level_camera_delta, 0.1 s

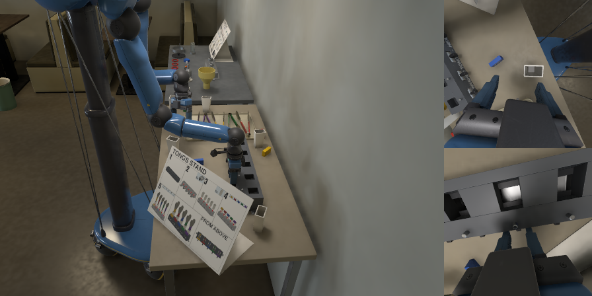R 84 919 1055, 0 100 0, 11 0 -99, 33. L -170 803 1322, -1 95 -30, -85 15 50, 79. Base. Camera 992, 2 58 81, 100 -4 0

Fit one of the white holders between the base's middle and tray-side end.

R497468500500500501500 L474528496499488512500 B500500500
